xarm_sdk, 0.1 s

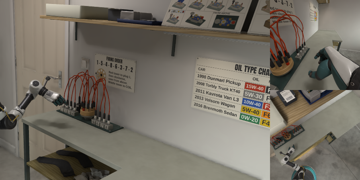R 458 -449 958, 54 -38 -75, -34 -91 21, 32, tips 15 14 125, 15 79 126, 6 43 74, -10 41 66, -21 39 60. Base. Camera -1203 -1607 1595, 90 35 -25, 37 -93 6
arm.set_servo_cartesian([458.1, -449.2, 958.4, 164.1, -38.4, -10.6])
arm.set_gripper_position(284)
arm.move_thumb(15.1, 14.3, 124.6)
arm.move_index(15.0, 79.3, 125.6)
arm.move_middle(6.1, 43.4, 74.2)
arm.move_ring(-9.6, 40.7, 65.8)
arm.move_little(-21.0, 38.8, 59.5)
base.move(0.0, 0.0, 0.0)

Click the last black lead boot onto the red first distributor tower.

arm.set_servo_cartesian([454.9, -448.1, 958.4, 164.0, -38.3, -10.7])
arm.set_gripper_position(283)
arm.move_thumb(15.2, 14.1, 124.7)
arm.move_index(15.0, 79.4, 125.6)
arm.move_middle(5.7, 43.7, 73.5)
arm.move_ring(-9.7, 40.9, 65.9)
arm.move_little(-20.8, 38.9, 59.1)
base.move(0.0, 0.1, 0.0)
